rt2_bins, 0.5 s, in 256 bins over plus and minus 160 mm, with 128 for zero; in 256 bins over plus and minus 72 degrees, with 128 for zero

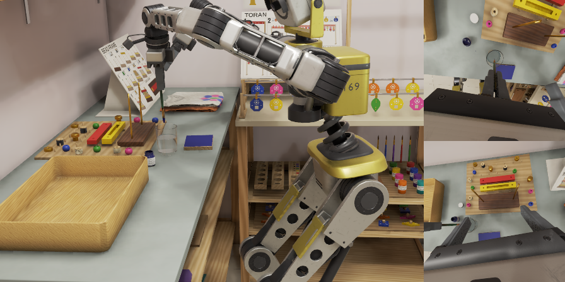R 395 -335 256, 59 -5 -81, -9 -100 0, 110. L 424 -165 223, -3 -17 -98, -26 -95 17, 5. Base. Camera 506 1539 591, -13 -94 -31, -99 14 -4

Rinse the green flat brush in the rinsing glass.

0 128 128 128 128 128 128 0 128 128 128 128 128 128 255 128 128 128
